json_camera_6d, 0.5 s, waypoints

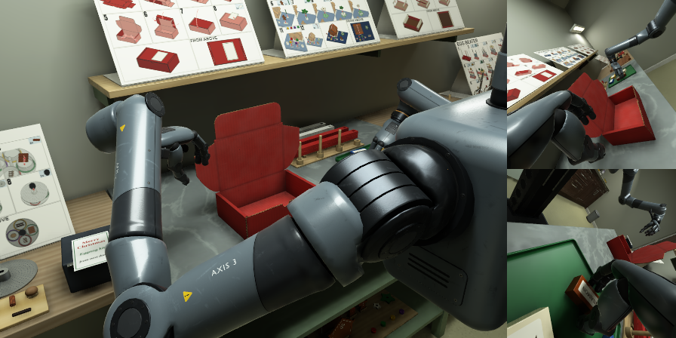R 404 -22 1253, -22 77 60, -66 33 -67, 53, tips 17 12 123, 27 81 125, 6 82 125, -13 40 67. L -132 -1 849, 23 71 67, -48 68 -56, 45, tips 17 -16 124, 26 -78 125, 6 -78 125, -13 -40 67. Base. Camera 555, -5 -90 -42
{"right": {"position": [0.404, -0.022, 1.253], "rotation": [0.716, 0.542, -0.441, -0.664, 0.333, -0.670], "gripper": 0.053, "thumb": [0.017, 0.012, 0.123], "index": [0.027, 0.081, 0.125], "middle": [0.006, 0.082, 0.125], "ring": [-0.013, 0.040, 0.067]}, "left": {"position": [-0.132, -0.001, 0.849], "rotation": [0.848, 0.193, -0.493, -0.478, 0.680, -0.556], "gripper": 0.045, "thumb": [0.017, -0.016, 0.124], "index": [0.026, -0.078, 0.125], "middle": [0.006, -0.078, 0.125], "ring": [-0.013, -0.040, 0.067]}, "base": [0.000, 0.000, 0.000]}

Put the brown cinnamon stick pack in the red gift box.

{"right": {"position": [0.405, -0.022, 1.253], "rotation": [0.719, 0.537, -0.441, -0.663, 0.341, -0.666], "gripper": 0.036, "thumb": [0.017, 0.020, 0.124], "index": [0.026, 0.073, 0.125], "middle": [0.006, 0.072, 0.125], "ring": [-0.013, 0.040, 0.066]}, "left": {"position": [-0.132, -0.001, 0.850], "rotation": [0.848, 0.193, -0.493, -0.478, 0.679, -0.557], "gripper": 0.046, "thumb": [0.017, -0.016, 0.124], "index": [0.026, -0.078, 0.125], "middle": [0.006, -0.078, 0.125], "ring": [-0.013, -0.040, 0.066]}, "base": [0.000, 0.000, 0.000]}
